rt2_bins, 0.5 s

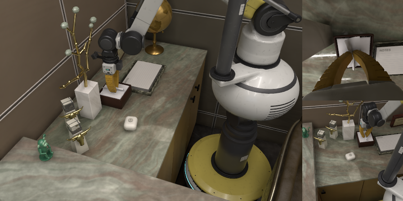R 316 515 61, 0 0 -100, 82 -57 0, 1. Camera -666 731 862, 70 -29 -66, -38 -93 0

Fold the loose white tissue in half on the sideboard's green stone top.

0 127 128 145 132 124 128 247
